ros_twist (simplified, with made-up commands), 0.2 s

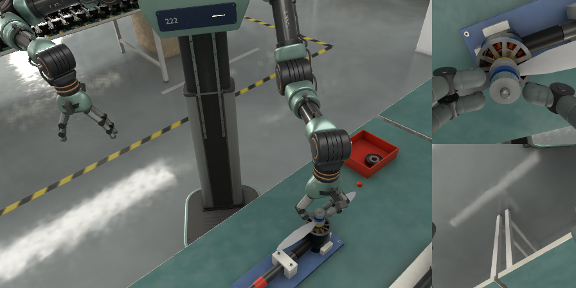R 322 -352 294, 0 0 -100, 0 100 0, 126, tips 0 -75 146, 12 74 147, -12 74 147. L 561 271 133, 0 0 -100, 22 -98 0, 30, tips 0 24 130, 12 -23 131, -12 -23 131. Base. Camera 1121 46 868, -77 -3 -64, 4 99 -10

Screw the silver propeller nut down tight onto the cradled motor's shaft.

right_twist: {linear: {x: 0.000, y: 0.000, z: 0.000}, angular: {x: 0.00, y: 0.00, z: 0.00}}
right_gripper: {position: 0.126}
right_thumb: {thumb_x: 0.000, thumb_y: 0.000, thumb_z: 0.000}
right_index: {index_x: 0.000, index_y: 0.000, index_z: 0.000}
right_middle: {middle_x: 0.000, middle_y: 0.000, middle_z: 0.000}
left_twist: {linear: {x: 0.000, y: -0.004, z: 0.005}, angular: {x: 0.01, y: 0.01, z: 2.10}}
left_gripper: {position: 0.031}
left_thumb: {thumb_x: 0.000, thumb_y: 0.000, thumb_z: 0.000}
left_index: {index_x: 0.000, index_y: 0.000, index_z: 0.000}
left_middle: {middle_x: 0.000, middle_y: 0.000, middle_z: 0.000}
cmd_vel: {linear: {x: 0.000, y: 0.000}, angular: {z: 0.00}}
